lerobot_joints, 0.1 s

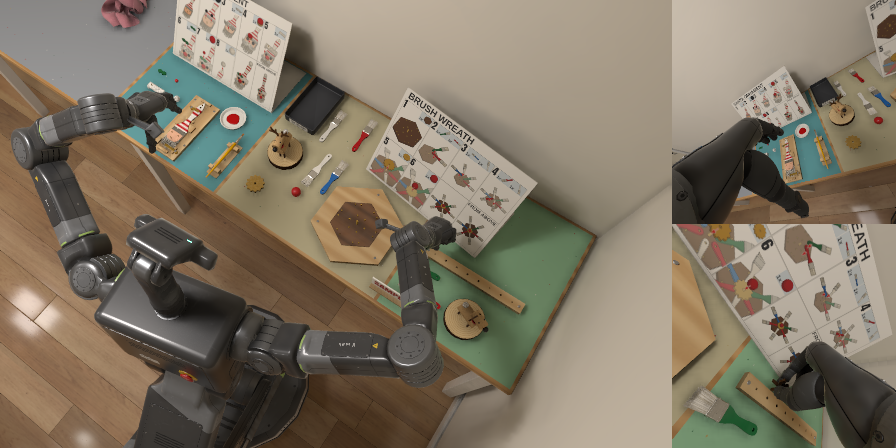R joints -12 117 8 109 65 -53 52, 493 -502 85, -7 -33 -94, 97 -23 0, 0, tips 15 39 125, 16 54 126, 7 44 66, -10 42 59, -21 41 53. L joints 128 46 -60 107 -89 115 -120, 417 200 372, 0 0 -100, -100 0 0, 96, tips 15 12 123, 21 -106 124, 4 -106 125, -13 -107 122, -28 -104 102. Torso joints 180. Base. Camera -53 -425 1419, 35 14 -93, 37 -93 0
{"right_j1.pos": -12.2, "right_j2.pos": 116.9, "right_j3.pos": 7.6, "right_j4.pos": 108.8, "right_j5.pos": 64.5, "right_j6.pos": -53.2, "right_j7.pos": 51.7, "right_grip.pos": 0, "right_thumb_x.pos": 14.8, "right_thumb_y.pos": 39.4, "right_thumb_z.pos": 124.6, "right_index_x.pos": 16.2, "right_index_y.pos": 54.0, "right_index_z.pos": 125.9, "right_middle_x.pos": 6.7, "right_middle_y.pos": 44.5, "right_middle_z.pos": 66.3, "right_ring_x.pos": -10.2, "right_ring_y.pos": 41.6, "right_ring_z.pos": 59.0, "right_little_x.pos": -21.3, "right_little_y.pos": 41.1, "right_little_z.pos": 53.2, "left_j1.pos": 127.8, "left_j2.pos": 45.6, "left_j3.pos": -59.5, "left_j4.pos": 107.5, "left_j5.pos": -88.9, "left_j6.pos": 114.8, "left_j7.pos": -119.6, "left_grip.pos": 100, "left_thumb_x.pos": 15.0, "left_thumb_y.pos": 12.0, "left_thumb_z.pos": 123.1, "left_index_x.pos": 21.1, "left_index_y.pos": -105.7, "left_index_z.pos": 124.2, "left_middle_x.pos": 4.0, "left_middle_y.pos": -106.2, "left_middle_z.pos": 125.3, "left_ring_x.pos": -12.6, "left_ring_y.pos": -106.9, "left_ring_z.pos": 121.5, "left_little_x.pos": -28.2, "left_little_y.pos": -104.4, "left_little_z.pos": 102.2, "t1.pos": 179.5, "forward.pos": 0.0, "left.pos": 0.0, "turn_left.pos": 0.0}

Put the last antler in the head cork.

{"right_j1.pos": -8.7, "right_j2.pos": 117.9, "right_j3.pos": 7.8, "right_j4.pos": 108.2, "right_j5.pos": 68.9, "right_j6.pos": -54.9, "right_j7.pos": 48.0, "right_grip.pos": 0, "right_thumb_x.pos": 15.2, "right_thumb_y.pos": 46.8, "right_thumb_z.pos": 122.6, "right_index_x.pos": 17.2, "right_index_y.pos": 46.8, "right_index_z.pos": 124.1, "right_middle_x.pos": 6.7, "right_middle_y.pos": 44.6, "right_middle_z.pos": 66.2, "right_ring_x.pos": -10.5, "right_ring_y.pos": 41.8, "right_ring_z.pos": 58.8, "right_little_x.pos": -20.6, "right_little_y.pos": 40.6, "right_little_z.pos": 53.9, "left_j1.pos": 127.8, "left_j2.pos": 45.6, "left_j3.pos": -59.6, "left_j4.pos": 107.5, "left_j5.pos": -88.9, "left_j6.pos": 114.8, "left_j7.pos": -119.6, "left_grip.pos": 100, "left_thumb_x.pos": 15.0, "left_thumb_y.pos": 12.0, "left_thumb_z.pos": 123.1, "left_index_x.pos": 21.1, "left_index_y.pos": -105.6, "left_index_z.pos": 124.2, "left_middle_x.pos": 4.0, "left_middle_y.pos": -106.2, "left_middle_z.pos": 125.3, "left_ring_x.pos": -12.6, "left_ring_y.pos": -106.9, "left_ring_z.pos": 121.5, "left_little_x.pos": -28.2, "left_little_y.pos": -104.4, "left_little_z.pos": 102.2, "t1.pos": 179.5, "forward.pos": 0.0, "left.pos": 0.0, "turn_left.pos": 0.0}
